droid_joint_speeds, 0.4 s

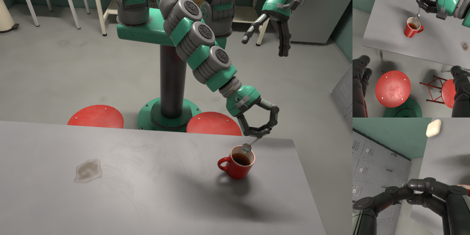R joints -36 21 3 12 64 10 61, 770 399 228, 38 78 -50, 36 -62 -69, 0, tips 0 -5 128, 12 3 131, -12 0 128. L joints 36 -2 12 34 9 9 62, 487 380 320, 62 -11 -78, 21 -93 29, 126, tips 0 75 145, 12 -74 147, -12 -74 147. Camera 1205 196 717, -66 -8 -75, -18 98 5

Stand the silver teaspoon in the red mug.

[0.00, 0.05, -0.02, -0.01, -0.02, -0.03, 0.01, 1.00, 0.000, 0.000, 0.000, 0.000, 0.000, 0.000, 0.000, 0.000, 0.000, 0.00, 0.00, 0.00, 0.00, 0.00, 0.00, 0.00, 0.00, 0.000, 0.000, 0.000, 0.000, 0.000, 0.000, 0.000, 0.000, 0.000]
